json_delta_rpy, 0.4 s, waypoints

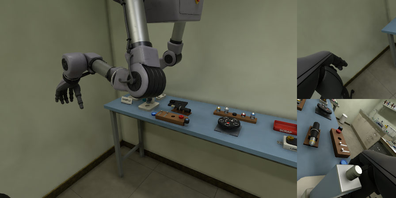R 320 -261 77, 0 1 -100, -77 63 1, 25, tips 16 27 124, 22 67 125, 5 67 124, -12 43 56, -28 40 51. L 331 301 256, 1 -1 -100, -99 14 -1, 96, tips 15 12 123, 26 -105 124, 5 -106 125, -16 -106 122, -40 -102 103. Base. Camera -377 717 561, 54 -76 -37, -82 -57 -4

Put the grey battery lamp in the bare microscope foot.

{"right": {"position": {"x": 16.2, "y": -5.8, "z": -14.7}, "rotation": {"roll": -0.2, "pitch": 0.0, "yaw": 8.5}, "grip": 0.11, "thumb": {"thumb_x": 4.2, "thumb_y": 32.3, "thumb_z": -12.1}, "index": {"index_x": -1.0, "index_y": -16.0, "index_z": -5.0}, "middle": {"middle_x": 0.0, "middle_y": -16.8, "middle_z": -6.8}, "ring": {"ring_x": 0.1, "ring_y": -0.2, "ring_z": 0.0}, "little": {"little_x": 0.3, "little_y": -0.4, "little_z": 0.1}}, "left": {"position": {"x": -0.1, "y": -0.1, "z": 0.0}, "rotation": {"roll": -0.1, "pitch": 0.0, "yaw": 0.0}}}
